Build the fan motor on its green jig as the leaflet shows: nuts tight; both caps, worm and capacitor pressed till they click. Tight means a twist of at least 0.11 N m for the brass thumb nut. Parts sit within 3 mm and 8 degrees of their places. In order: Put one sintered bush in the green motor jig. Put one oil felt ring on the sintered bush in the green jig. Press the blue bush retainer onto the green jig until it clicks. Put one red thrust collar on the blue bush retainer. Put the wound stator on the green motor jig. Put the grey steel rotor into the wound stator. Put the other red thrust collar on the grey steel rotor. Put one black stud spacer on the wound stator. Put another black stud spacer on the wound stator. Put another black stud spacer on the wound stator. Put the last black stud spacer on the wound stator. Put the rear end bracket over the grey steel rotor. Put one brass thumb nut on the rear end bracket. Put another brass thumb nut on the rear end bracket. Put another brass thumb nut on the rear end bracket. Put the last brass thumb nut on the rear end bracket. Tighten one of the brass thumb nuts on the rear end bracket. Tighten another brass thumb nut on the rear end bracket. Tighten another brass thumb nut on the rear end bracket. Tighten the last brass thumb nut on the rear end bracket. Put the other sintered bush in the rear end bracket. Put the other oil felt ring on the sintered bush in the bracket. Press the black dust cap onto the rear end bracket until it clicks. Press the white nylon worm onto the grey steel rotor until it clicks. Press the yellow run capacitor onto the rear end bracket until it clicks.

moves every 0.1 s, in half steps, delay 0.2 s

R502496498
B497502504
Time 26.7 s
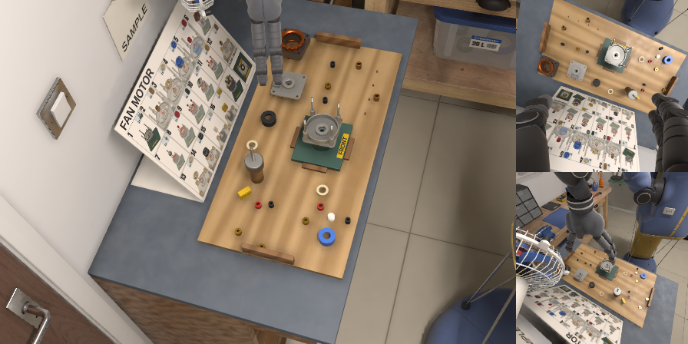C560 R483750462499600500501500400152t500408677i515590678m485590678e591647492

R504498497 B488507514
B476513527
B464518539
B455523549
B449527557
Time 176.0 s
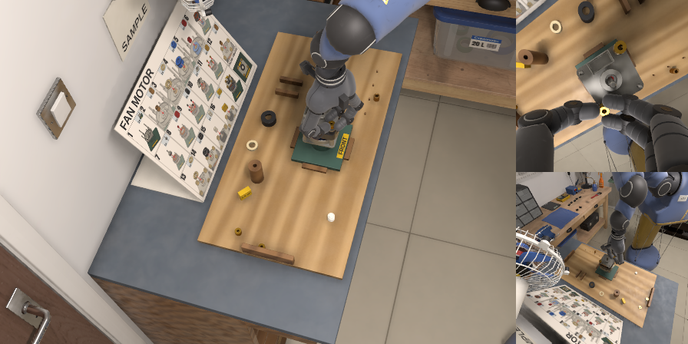C560 R513797439499600500580501560002t500486658i515510660m485510660e609665474

Rt500498500i500502500m500502500
Rt500496500i500504500m500504500
Rt500495500i500505500m500505500
Ri500507500m500507500
Rt500498500m500505500
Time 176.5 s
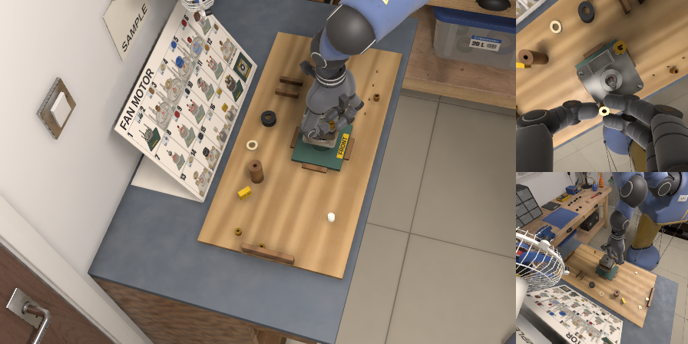C560 R513797439499600500580501560008t500483659i515513660m485513661e609665474

Ri500503500m500502500
hold
hold
hold
R502472498500502500500t500495500i500505500m500505500
R497450492500504500500
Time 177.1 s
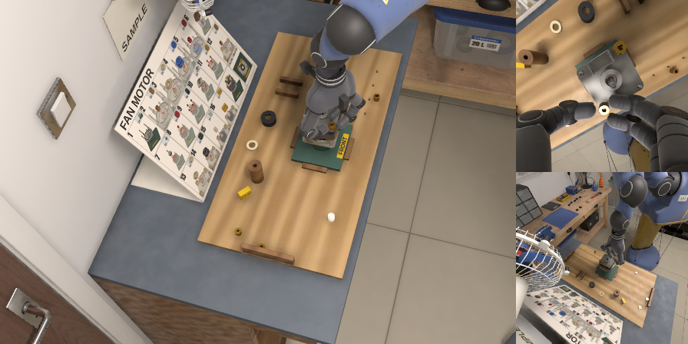C560 R513797439499600500580501560016t500480659i515518660m485519661e609665474

R475450474500510500500
R451472454500516500500t500499500
R433498439500522500500e420536483
R428516433500524500500e410548483
R428532435500524500500e409540467
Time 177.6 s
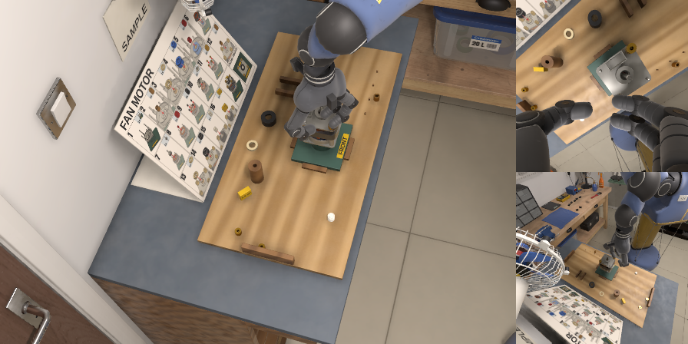C560 R503789431499600500586501551026t500475659i515523660m485523661e601664468

R430542435500524502500
R434548434498524502500
R432552435498524502500
R430552437500524502500
R428554433501524504500
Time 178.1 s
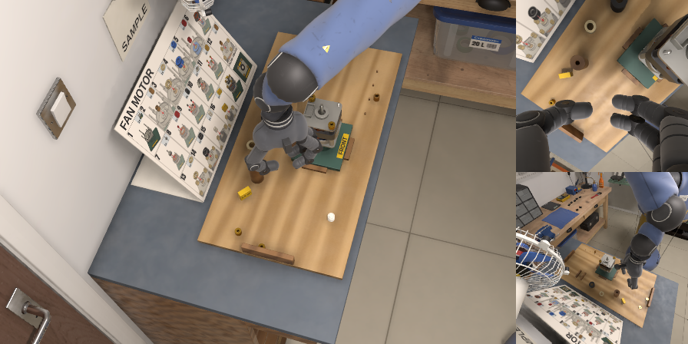C560 R483801414501600500595499530026t500475659i515523660m485523661e578672456

R425556432499526504500
R428556433499526504500
R435552440499522504500
R449544452499516504500
R466536467498512502500
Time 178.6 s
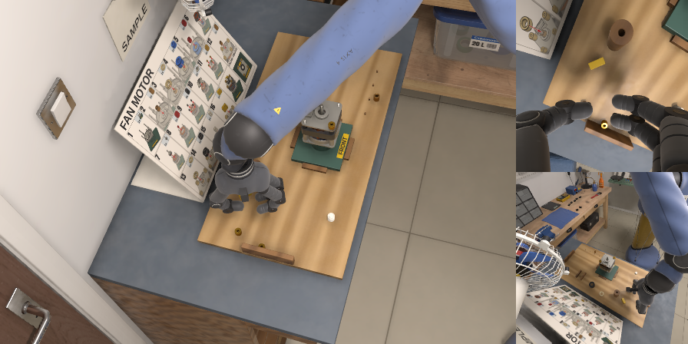C560 R462818396500600501600500506026t500475659i515523660m485523661e557682437

R480526479498508502500
R492520491
R499512496
hold
hold
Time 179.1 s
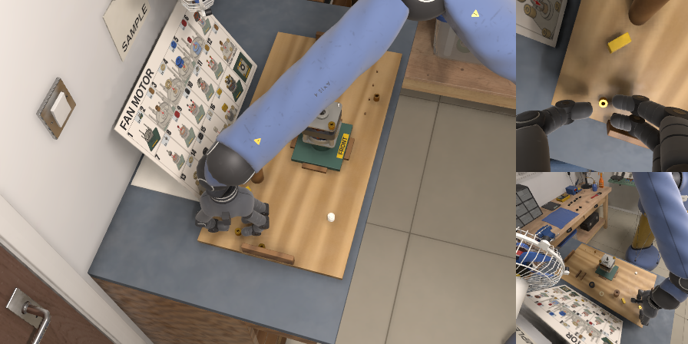C560 R458825392500600500600500502026t500475659i515523660m485523661e551688432

hold
R502510498
R502522498
R502526500
R502520500
R504510499
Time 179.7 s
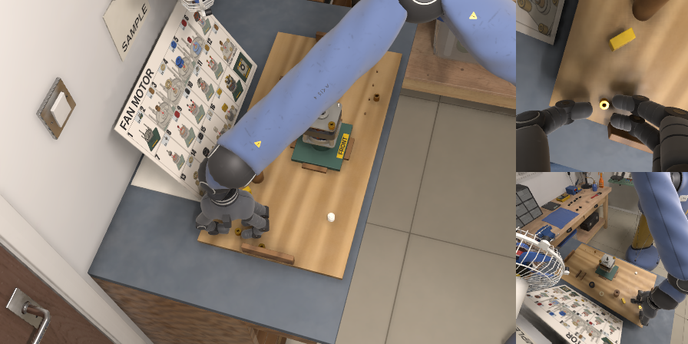C560 R457828392500600500600500502026t500475659i515523660m485523661e549690432

hold
hold
hold
Rt500505500i500496500m500496500
Rt500506500i500495500m500495500
Ri500495500m500495500
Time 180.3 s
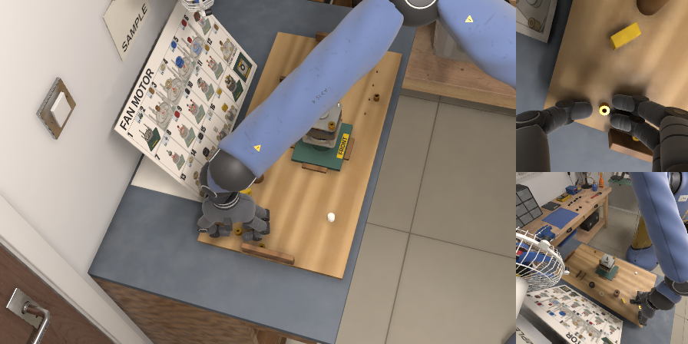C560 R457831392500600500600500502025t500475659i515523660m485523660e549691432

Rt500503500i500495500m500495500
Rt500502500i500495500m500495500
Rt500503500i500495500m500495500
Rt500503500i500495500m500495500
Rt500504500i500495500m500495500
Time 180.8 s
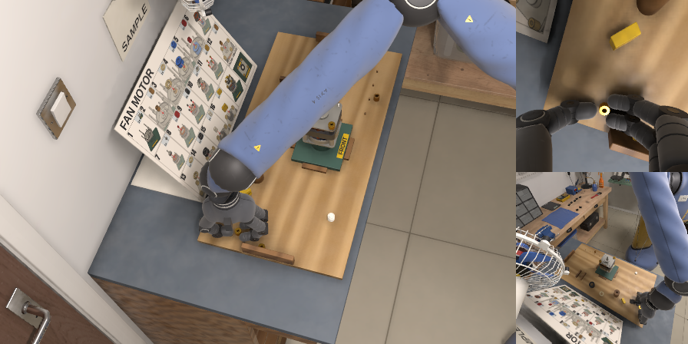C560 R457831392499600500600501502010t500482658i515515660m485514660e549691432

Rt500504500i500495500m500495500
Rt500499500i500495500m500495500
Rt500500499i500500499m500500499
Rt500501499i500500499m500499499
Ri500500499
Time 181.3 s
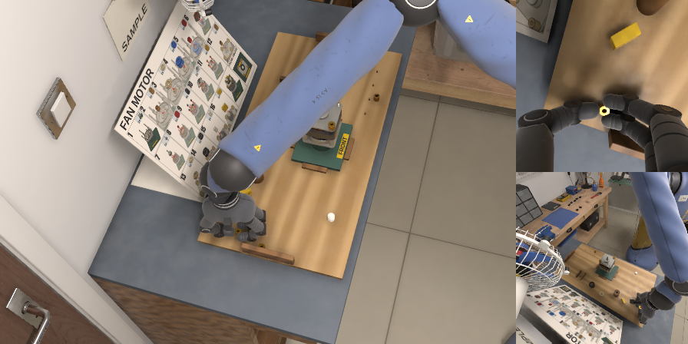C560 R458831392499600500600501502003t500484659i515509660m485509660e549691432

R502496500t500503499i500498499m500498499
R502494500
R504482501500502500500
R509468507500504500500
R520456523500512502500
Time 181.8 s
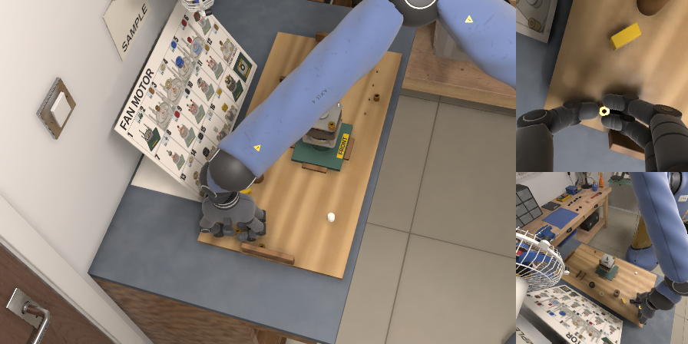C560 R457830392500600500600500502002t500485658i515510660m485510660e549690432

R533448541500520500500e531490549
R547440561500528500500e544490569
R558436575500532500500e554488580
R563434581502536498500e561490581
R565434582502538498500e562494577
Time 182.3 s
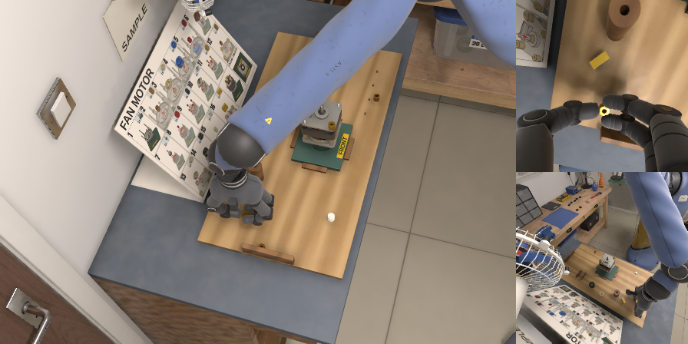C560 R467817405498600500598502482002t500485658i515510660m485510660e562685448

R563436581502538498500
R563434583502536498500
R563436581502536498500
R560436579502536498500
R557442573502534498500
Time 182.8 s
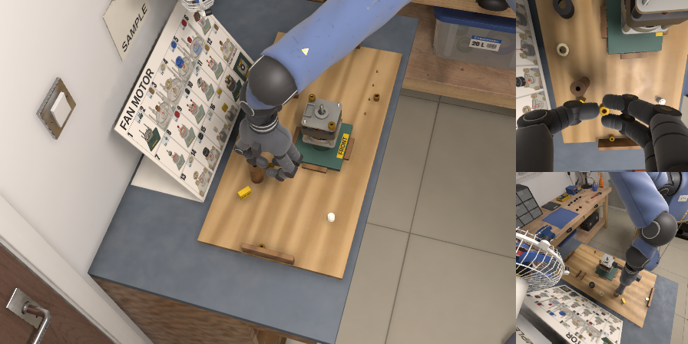C560 R482802424498600499588501453002t500485658i515510660m485510660e582684471

R554448568502532498500
R546468557502526498500e542498529
R536484546504520497500e532482511
R525500530504514497500e516480497
R517510517502510498500e505488495
